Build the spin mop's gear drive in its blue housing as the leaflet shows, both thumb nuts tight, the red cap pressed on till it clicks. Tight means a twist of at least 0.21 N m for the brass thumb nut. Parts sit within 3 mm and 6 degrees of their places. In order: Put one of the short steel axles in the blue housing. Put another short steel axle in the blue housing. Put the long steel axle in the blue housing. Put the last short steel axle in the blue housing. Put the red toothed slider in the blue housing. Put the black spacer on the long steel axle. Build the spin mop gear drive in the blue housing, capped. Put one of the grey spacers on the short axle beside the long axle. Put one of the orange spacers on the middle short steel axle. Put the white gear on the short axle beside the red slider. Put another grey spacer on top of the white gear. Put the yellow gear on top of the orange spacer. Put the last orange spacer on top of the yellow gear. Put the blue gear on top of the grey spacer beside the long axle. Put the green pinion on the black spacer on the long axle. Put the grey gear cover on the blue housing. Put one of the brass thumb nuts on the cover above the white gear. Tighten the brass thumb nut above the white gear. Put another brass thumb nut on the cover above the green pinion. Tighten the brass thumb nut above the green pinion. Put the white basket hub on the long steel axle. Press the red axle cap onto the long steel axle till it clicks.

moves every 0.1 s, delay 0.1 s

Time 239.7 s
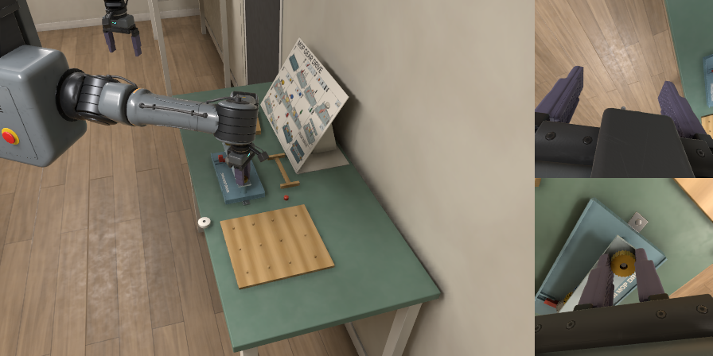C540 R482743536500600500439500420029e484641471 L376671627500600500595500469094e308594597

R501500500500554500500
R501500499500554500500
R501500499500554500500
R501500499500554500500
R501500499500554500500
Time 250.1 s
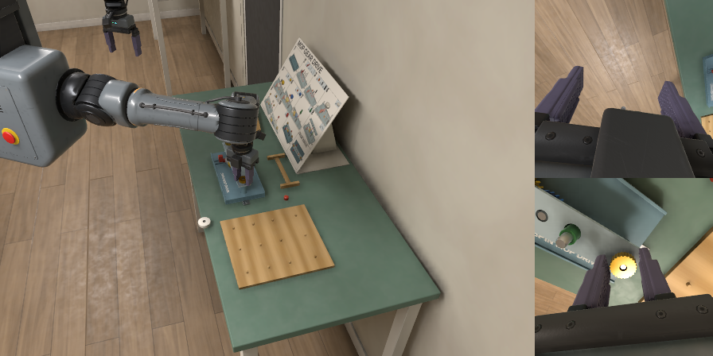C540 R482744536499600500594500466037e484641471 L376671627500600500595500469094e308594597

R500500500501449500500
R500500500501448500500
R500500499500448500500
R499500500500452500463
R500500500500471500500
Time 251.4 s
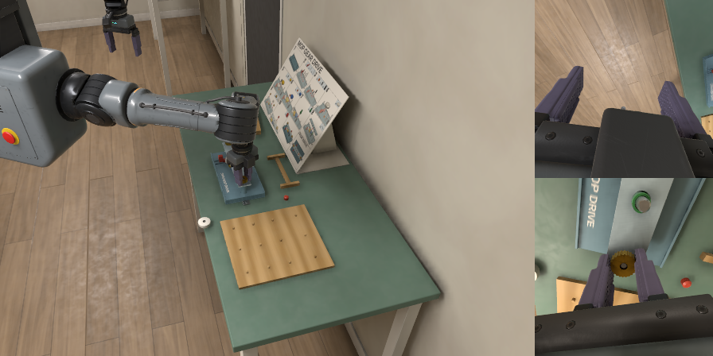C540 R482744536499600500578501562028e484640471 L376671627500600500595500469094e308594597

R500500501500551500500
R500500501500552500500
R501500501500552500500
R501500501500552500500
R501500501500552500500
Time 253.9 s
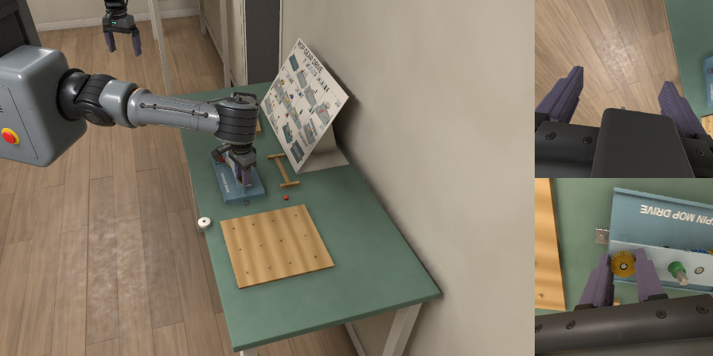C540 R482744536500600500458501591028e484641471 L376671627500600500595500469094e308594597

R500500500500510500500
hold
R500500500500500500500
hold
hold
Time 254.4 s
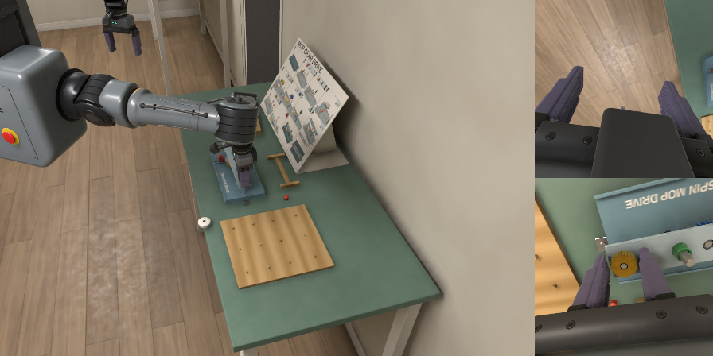C540 R482744536500600499475500597037e484641471 L376671627500600500595500469094e308594597

hold
R500500500500478500500
R500500500500456500500
R500500500500449500500
R500500500500448500500
R500500500500448499500
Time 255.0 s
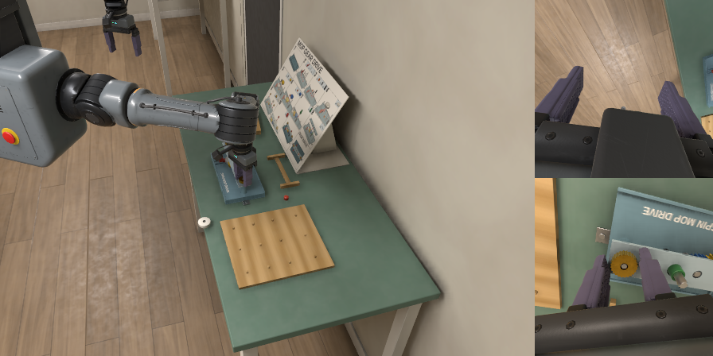C540 R482744536500600500422500563037e484641471 L376671627500600500595500469094e308594597

R500500500500448499500
R500500500500448500500
R500500500500448500500
R500500500500448500500
R500500500500448500500
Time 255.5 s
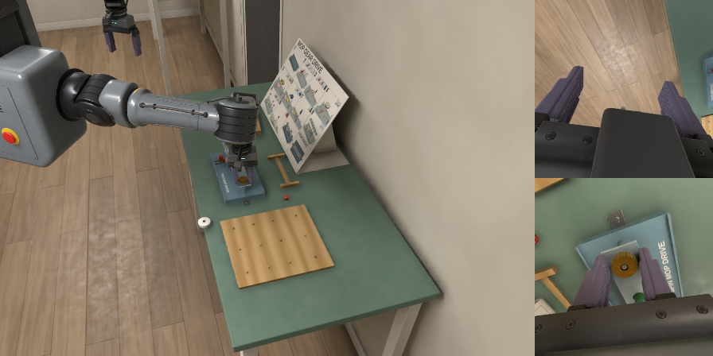C540 R482744536501600500405501469037e484640471 L376671627500600500595500469094e308594597

R501500500500449500500
R501500500500449499500
R500500500500448499500
R499500500500448500500
R500500500500448500500
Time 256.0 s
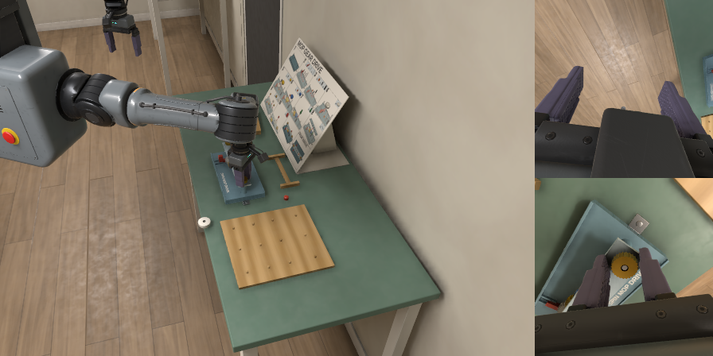C540 R482744536500600501475501403037e484640471 L376671627500600500595500469094e308594597

R500500500500448500500
R500500500500448500500
R500500500500448500500
R500500500500448499500
R500500500500449499500
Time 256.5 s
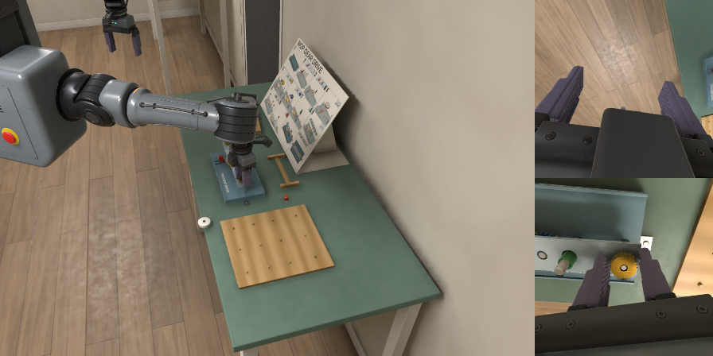C540 R482744536500600500568501426037e484640471 L376671627500600500595500469094e308594597

R500500500500449500500
R500500500500448500500
R500500500500448500500
R500500500500448500500
R500500500500448500500
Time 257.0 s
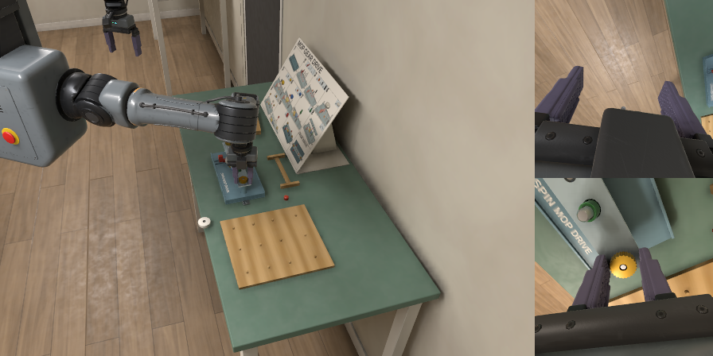C540 R482744536500600500599500517037e484640471 L376671627500600500595500469094e308594597

R500500500500452500463
R500500500500471500500
R500500500500490500500
hold
hold
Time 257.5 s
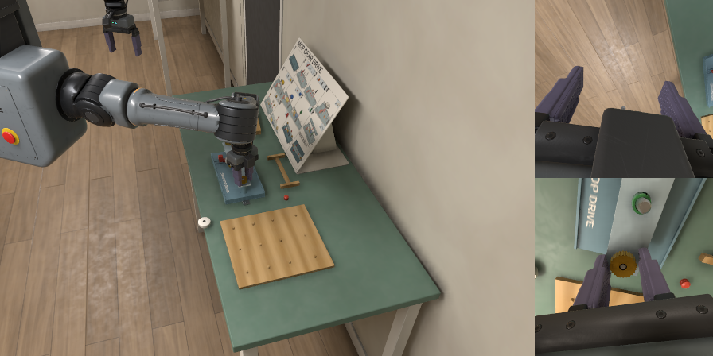C540 R482744536499600500574501567029e484641471 L376671627500600500595500469094e308594597

hold
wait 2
R500500500500523500500
R500500501500546500500
R500500501500554500500
R501500501500554500500
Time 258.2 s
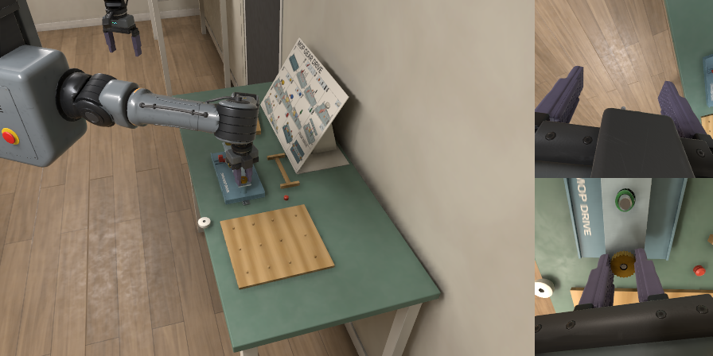C540 R482744536499600500596501528028e484640471 L376671627500600500595500469094e308594597

R501500501500554500500
R501500501500555500500
R501500501500554500500
R501500501500554500500
R501500501500554500500
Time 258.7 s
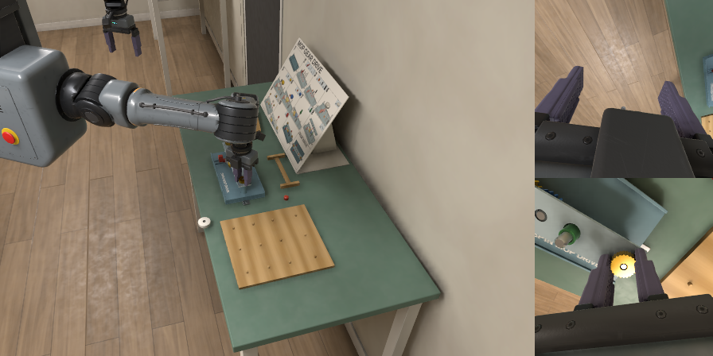C540 R482744536500600500573500431028e484640471 L376671627500600500595500469094e308594597

R501500501500555500500
R501500500500555500500
R502500500500554500500
R502500500500554500500
R502500500500554500500
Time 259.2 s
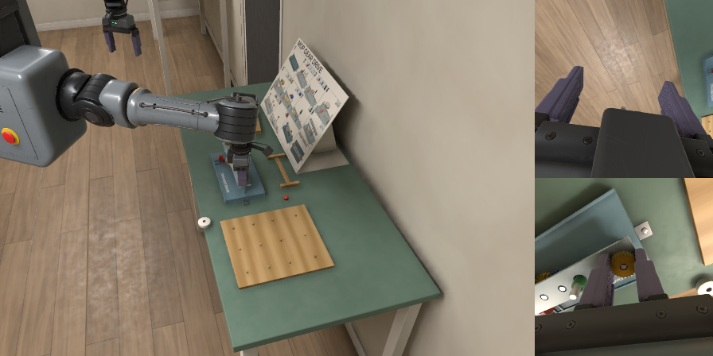C540 R482744536500600500477500403028e484640471 L376671627500600500595500469094e308594597

R501500500500554500500
R501500500500553500500
R501500500500543500500
R501500500500531500500
R501500500500526500500
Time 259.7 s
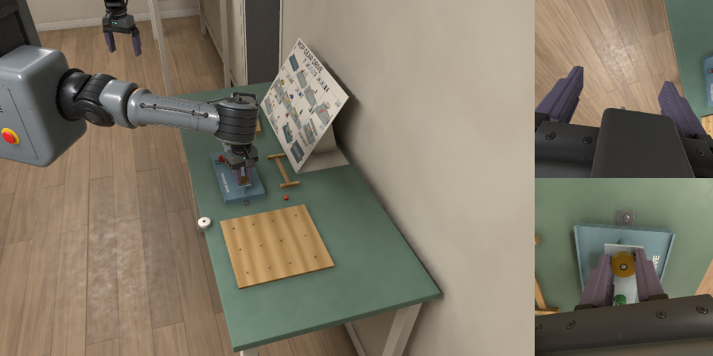C540 R482744536500600500409500459028e484641471 L376671627500600500595500469094e308594597

R501500499500526500500
R501500499500526500500
R501500499500525500500
R501500499500519500500
R500500500500493500500
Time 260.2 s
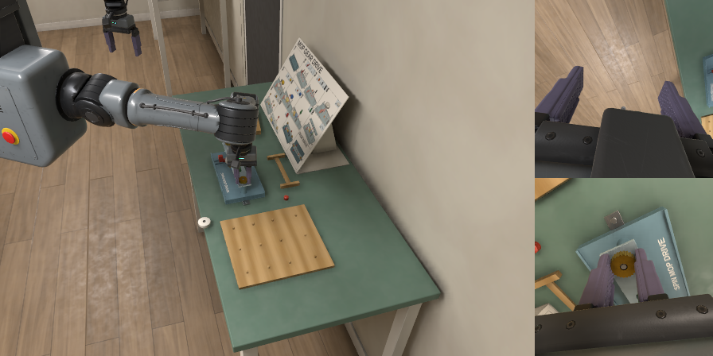C540 R482744536500600499400500505028e484641471 L376671627500600500595500469094e308594597

hold
hold
hold
hold
R500500499500520500500
R500500500500542500500
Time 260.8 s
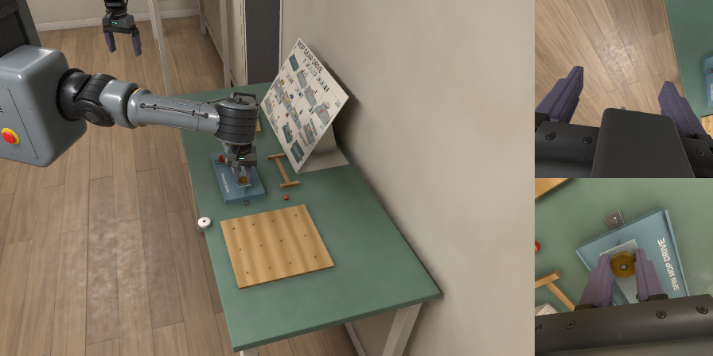C540 R482744536500600500400500500028e484641471 L376671627500600500595500469094e308594597

R500500500500550500500
R500500500500547500511
R500500500500530500500
R500500500500511500500
hold
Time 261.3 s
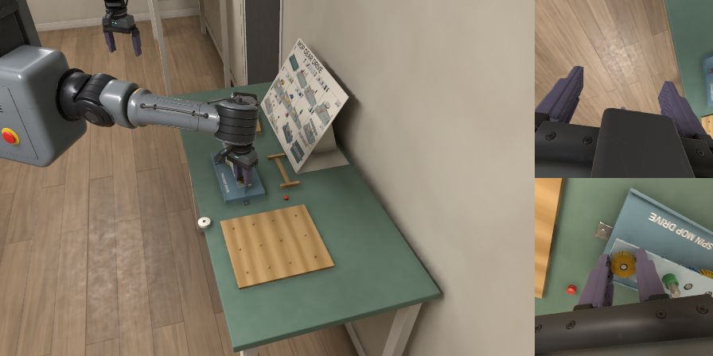C540 R482744536500600499424501565029e484641471 L376671627500600500595500469094e308594597

hold
hold
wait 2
R500491499
R499481496500499500515
R498476483500495500500
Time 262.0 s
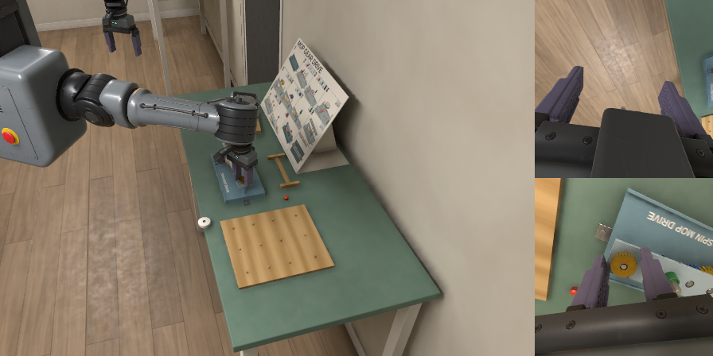C540 R482741536500600499424501566039e484638470 L376671627500600500595500469094e308594597

R496477469500490500500
R494487458500486500500
R493499452500484501500
R492504450500484501500
R492505450500484500500
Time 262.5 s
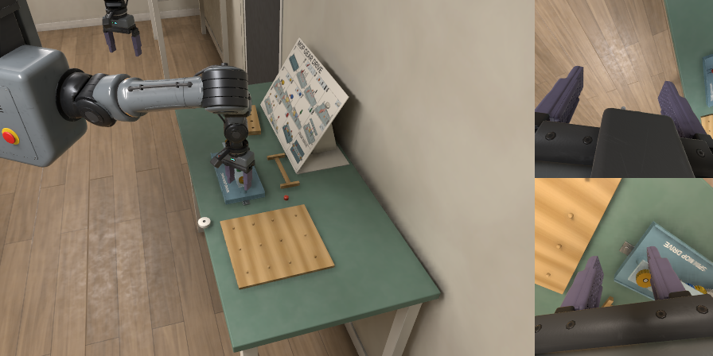C540 R479735515500600499411501546054e477610463 L376671627500600500595500469094e308594597

R493505451500483500500
R493505451500483500500
R492505450500484500500
R492505450500484500500
R493505451500483500500
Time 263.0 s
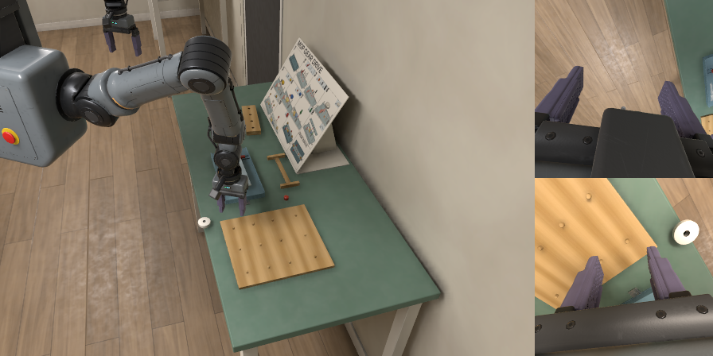C540 R475738488501600499401501516054e469597459 L376671627500600500595500469094e308594597

R493505451500483500500
R493507452500484500500
R493509456500486500500
R495514470500490500500
R498517485500495500500
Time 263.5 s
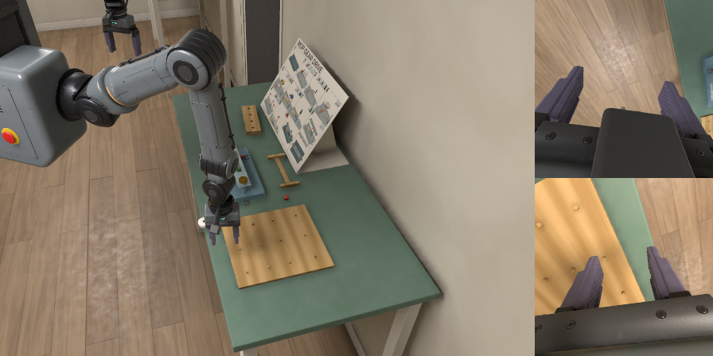C540 R472742462501600500401501487054e469597458 L376671627500600500595500469094e308594597

R500514495500498500500
R500507499
R500502500
hold
hold
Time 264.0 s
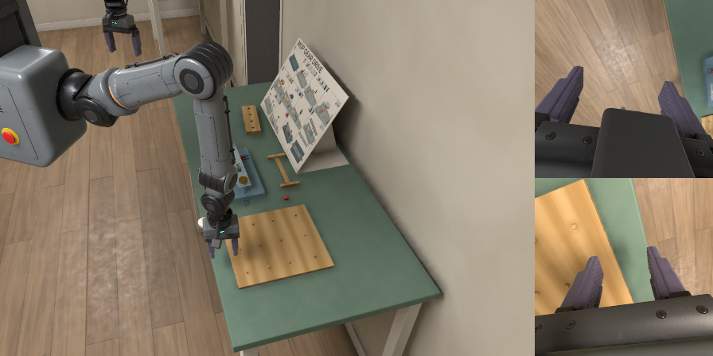C540 R471747460501600500401501484054e471601458 L376671627500600500595500469094e308594597

B502504502
B508514509
B515527517
B521539524
B524545528
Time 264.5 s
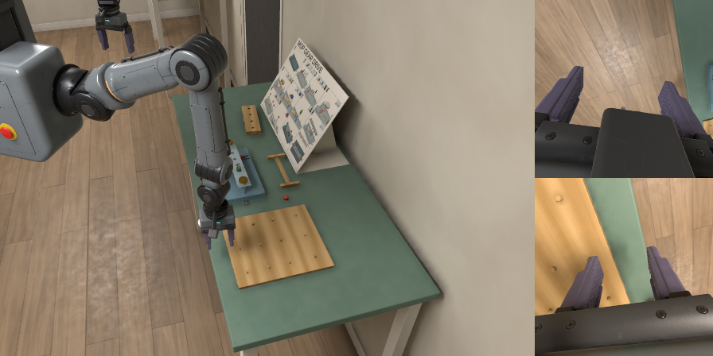C540 R465746475501600500402501480054e464601473 L362671637500600500597500474094e295594604

B524546528
B522540525
B516530519
B509516510
hold
